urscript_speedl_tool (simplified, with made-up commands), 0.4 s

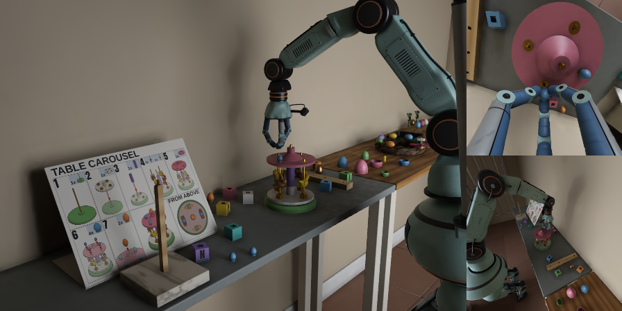R 146 351 1433, 0 100 0, -78 0 -62, 12, tips 0 -14 146, 13 7 146, -12 7 146. Base. Camera 1354, -1 26 97, 100 2 0

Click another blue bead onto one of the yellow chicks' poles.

speedl(in_tool([0.000, -0.002, 0.043, 0.00, 0.00, 0.00]), a=5)
rq_move(254)
set_thumb([0.000, 0.000, 0.000])
set_index([0.000, 0.000, 0.000])
set_middle([0.000, 0.000, 0.000])
set_base([0.000, 0.000, 0.000])
